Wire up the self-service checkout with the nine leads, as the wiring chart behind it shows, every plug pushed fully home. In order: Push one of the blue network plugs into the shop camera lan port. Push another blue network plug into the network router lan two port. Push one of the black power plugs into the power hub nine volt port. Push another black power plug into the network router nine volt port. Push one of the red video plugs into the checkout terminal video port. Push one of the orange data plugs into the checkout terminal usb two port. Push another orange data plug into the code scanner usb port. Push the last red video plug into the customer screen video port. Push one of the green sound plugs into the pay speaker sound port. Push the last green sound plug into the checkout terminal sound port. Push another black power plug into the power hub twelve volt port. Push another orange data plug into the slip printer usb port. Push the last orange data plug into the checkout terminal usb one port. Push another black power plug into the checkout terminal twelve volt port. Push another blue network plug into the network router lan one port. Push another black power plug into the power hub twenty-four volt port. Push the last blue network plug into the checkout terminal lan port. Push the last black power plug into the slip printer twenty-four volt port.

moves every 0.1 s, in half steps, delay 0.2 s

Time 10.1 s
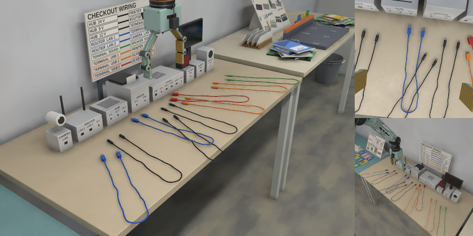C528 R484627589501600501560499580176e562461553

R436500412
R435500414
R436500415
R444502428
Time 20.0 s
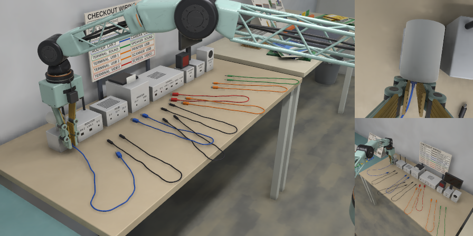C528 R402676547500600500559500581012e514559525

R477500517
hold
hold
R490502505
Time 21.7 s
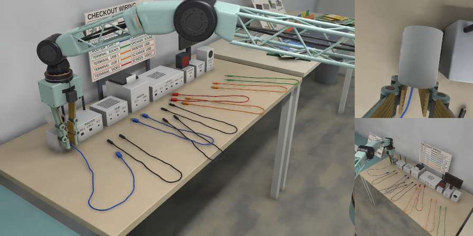C528 R402676548500600500560500580022e514559526

R577500483499524499500
R588494483500528497500
R595496481500532497500
R601500481500534497500
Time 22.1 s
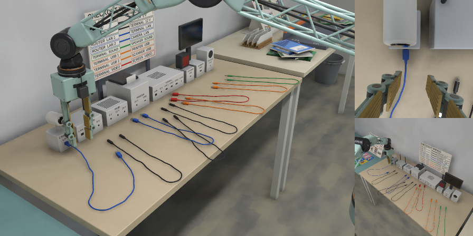C528 R415670545499600500571501571054e520535524

R605500479498534496500
R593500481498530496500
R572500487498524496500
R541500491498514493500
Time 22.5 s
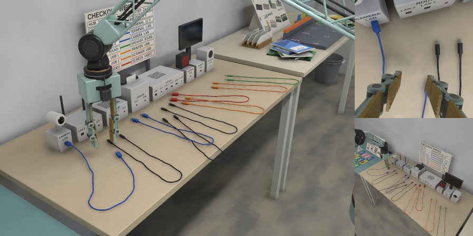C528 R437670540498600501586502551054e530513522

R513500498
hold
hold
hold
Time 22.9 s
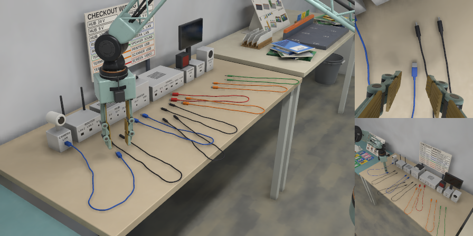C528 R447670538498600500592501540054e534506521

hold
hold
R499502499
hold
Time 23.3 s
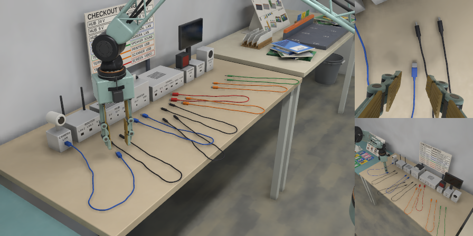C528 R447670538500600500591500540054e533507521

hold
hold
R500518503500494500470
R500536503500486500500
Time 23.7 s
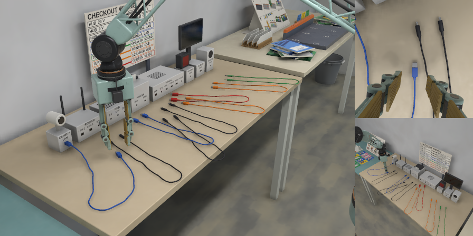C528 R446670538500600500591500540054e533508521

R500548503500482500500
R501544501500484500500
R501536501
R500526503
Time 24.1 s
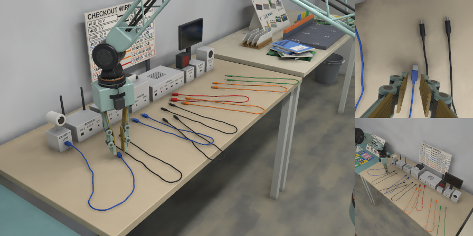C528 R447678538501600500587499550024e531512522

R501508501500500503500
hold
R500500500
R500500500500500500476
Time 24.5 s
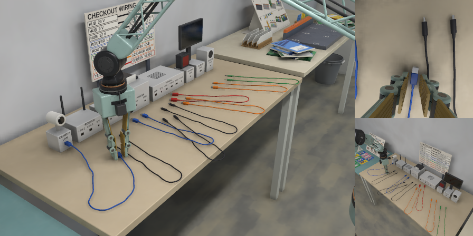C528 R447682539500600500586500551024e529515523

R500500500
R500500500
hold
hold
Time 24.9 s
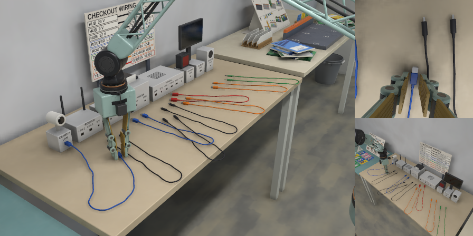C528 R447682539500600500586500551017e529515523

hold
hold
hold
R489476506500496500500
R478452515500490500500
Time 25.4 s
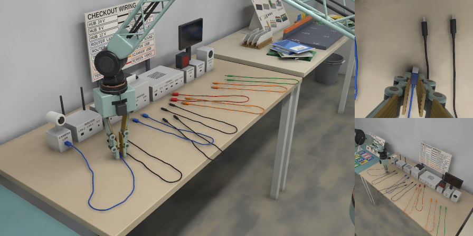C528 R447682539500600500586500551012e529515523

R458444532500482500500
R436460547500474500500
R419480556500470497500
R415496558500470500500
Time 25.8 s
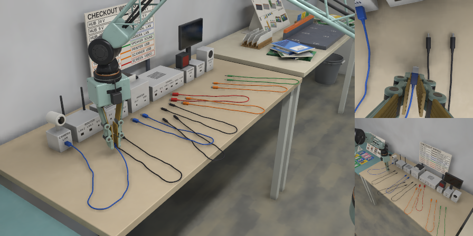C528 R440673544500600500580500560012e530513524

R415510561502470504500
R422514556502472507500
R441524541502480507500
R463530526502490504500
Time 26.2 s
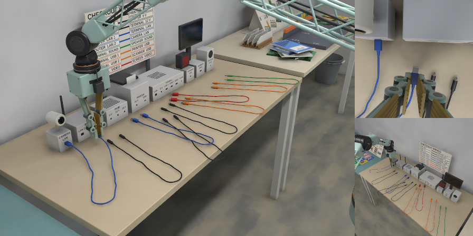C528 R423672556502600499564499576012e523531531

R484522512
R494508503
hold
hold
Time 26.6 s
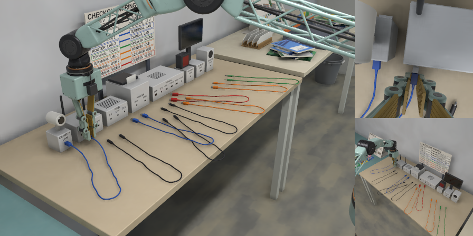C528 R416676561501600499559500581012e520544534

hold
R500500500500498500500
R497500503
R492500506
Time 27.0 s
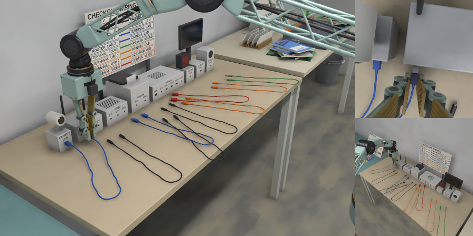C528 R416676561500600500559500581012e520543534

R490500508
R490502508
R489500506
R486500509
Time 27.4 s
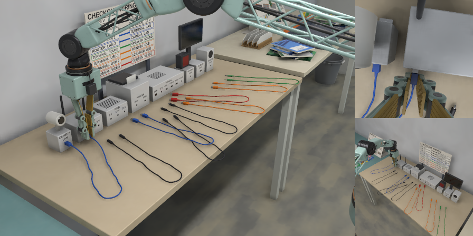C528 R414676562500600500558500581012e519545535

R486500509
R485500511
R482500514
R478500515
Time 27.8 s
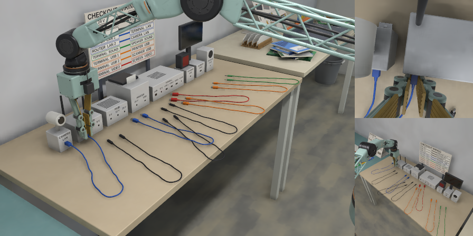C528 R412676564501600499558500581012e518550535

R482500514
hold
R486502509
R494502503
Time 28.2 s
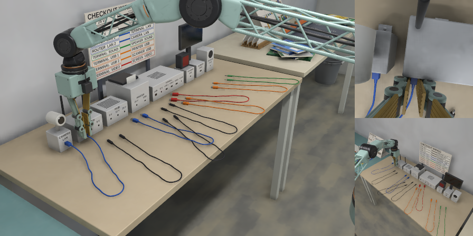C528 R411676564502600499558500581012e517555536

R500502500503500506510
R500500500501500501509
hold
hold
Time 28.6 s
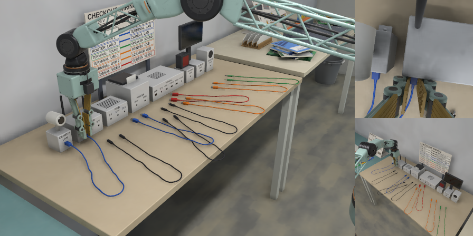C528 R412676564500600500559500581020e518550536

hold
hold
hold
hold
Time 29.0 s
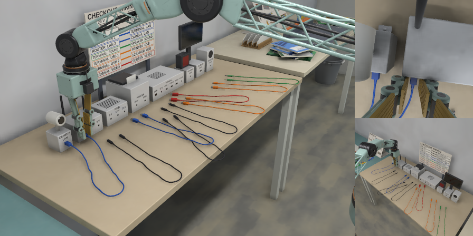C528 R411676564500600500558500581022e518550536

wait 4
R503500500
hold
R500498500
hold
hold
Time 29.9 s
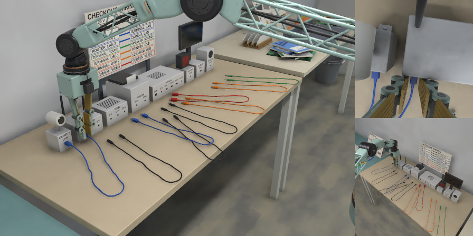C528 R412676564500600500558500581022e518550536

R514476499500502500532
R531456501500504500500
R563458511501510501500
R589486521500514500500
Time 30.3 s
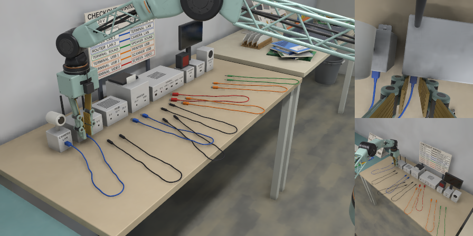C528 R413675564501600500559500581022e519547535

R605498525499516499500
R603496526499516499500
R590500522498514496500
R572500516500510494500
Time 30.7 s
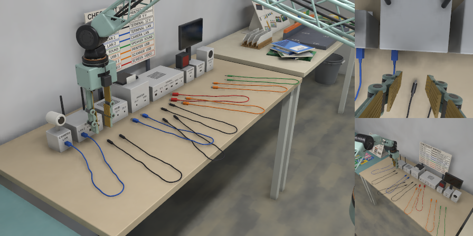C528 R430670568498600501566501575054e528524538

R537500510500506494500
R513500504
hold
hold
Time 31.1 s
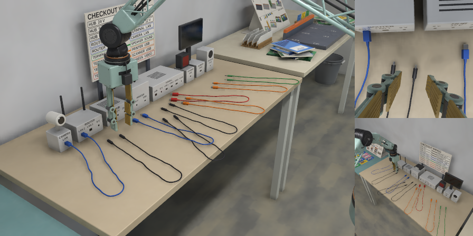C528 R446670571498600500572501569054e535513541

R499518499500500500471
R499536499500500500500
R500548500
R500546500
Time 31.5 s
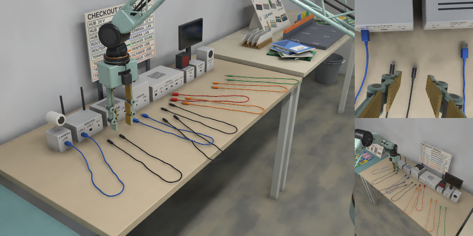C528 R446671571500600500572500569053e534515541

R500536500
R500526500
R501512499
hold
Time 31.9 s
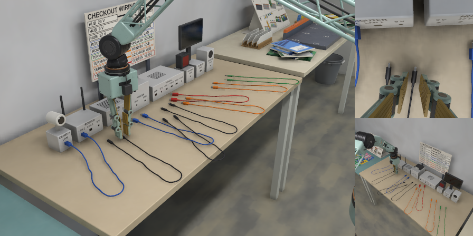C528 R445681571500600500572500569025e531521542

hold
R500500500500502500475
hold
R500500500500500500500
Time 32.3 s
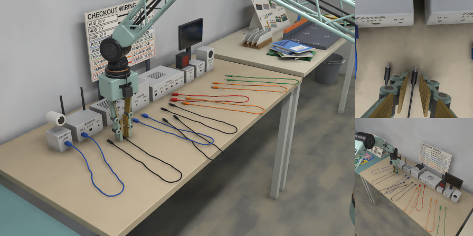C528 R446682571500600500572500569025e531521542

hold
hold
hold
hold
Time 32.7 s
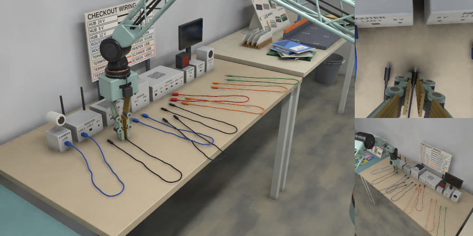C528 R446682571500600500573500569010e531521542

hold
R498478509500498500500
R492456520500494500500
R488446543500488500500
R480458563500484500500
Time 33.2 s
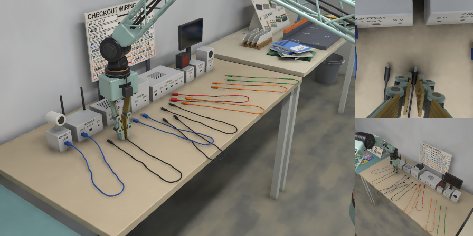C528 R445681572500600500572500569009e531521542

R475480575499482499500
R474502576500482500500
R476526556501486501500
R479528532
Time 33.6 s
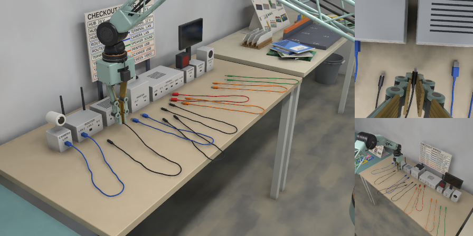C528 R442671584501600500564500577009e533522548

R486518512503498503500
hold
hold
hold
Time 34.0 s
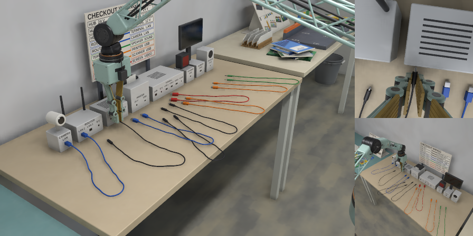C528 R437676592501600499559500581009e531531553

R496502504
R490502508
R490502508
R490502508
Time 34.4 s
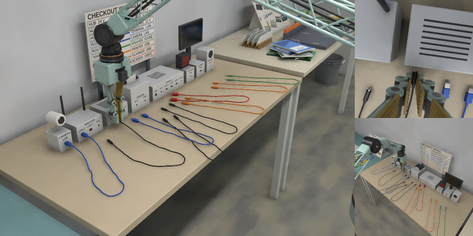C528 R437676592500600500559500581009e531531553

R488500508
R484500512
R479500514
R477500517
